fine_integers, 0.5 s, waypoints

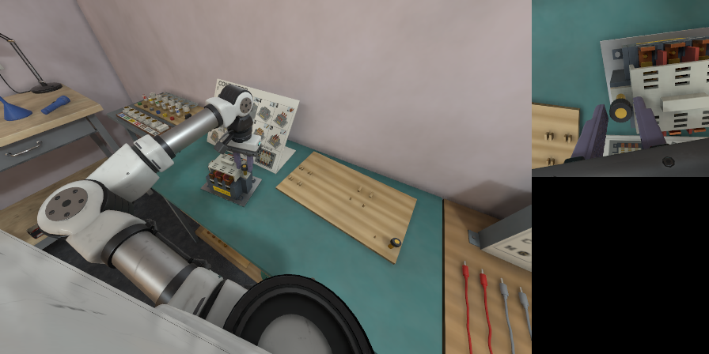R 635 244 135, 0 0 -100, -1 100 0, 32. Base. Head 20 47. Camera 245 27 553, 64 23 -73, 34 -94 0
63482,24431,13477,154,-31404,30,3161,0,0,0,3449,8202

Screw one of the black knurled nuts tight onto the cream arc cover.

63476,24397,13463,17652,-25987,20,3161,-6,15,1,3442,8201
